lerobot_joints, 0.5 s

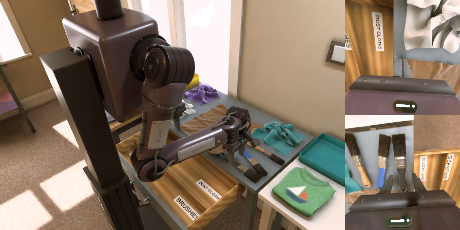R joints -22 -6 11 116 -29 -91 -74, 340 -238 858, 5 0 -100, -100 0 -5, 51. L joints 74 33 -125 109 -49 -32 70, 326 129 821, 10 -1 -99, 99 -1 10, 2. Torso joints 847. Base. Camera -241 -683 1613, 45 67 -59, 78 -61 -10
{"right_j1.pos": -22.1, "right_j2.pos": -5.7, "right_j3.pos": 11.0, "right_j4.pos": 116.5, "right_j5.pos": -28.7, "right_j6.pos": -90.9, "right_j7.pos": -73.9, "right_grip.pos": 46, "left_j1.pos": 73.9, "left_j2.pos": 32.9, "left_j3.pos": -124.7, "left_j4.pos": 109.2, "left_j5.pos": -49.1, "left_j6.pos": -31.8, "left_j7.pos": 69.9, "left_grip.pos": 2, "t1.pos": 847.1, "forward.pos": 0.0, "left.pos": 0.0, "turn_left.pos": 0.0}

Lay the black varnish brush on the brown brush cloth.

{"right_j1.pos": -19.2, "right_j2.pos": -7.7, "right_j3.pos": 17.3, "right_j4.pos": 113.7, "right_j5.pos": -30.0, "right_j6.pos": -91.4, "right_j7.pos": -79.2, "right_grip.pos": 46, "left_j1.pos": 73.9, "left_j2.pos": 32.9, "left_j3.pos": -124.7, "left_j4.pos": 109.2, "left_j5.pos": -49.1, "left_j6.pos": -31.8, "left_j7.pos": 69.9, "left_grip.pos": 3, "t1.pos": 847.1, "forward.pos": 0.0, "left.pos": 0.0, "turn_left.pos": 0.0}
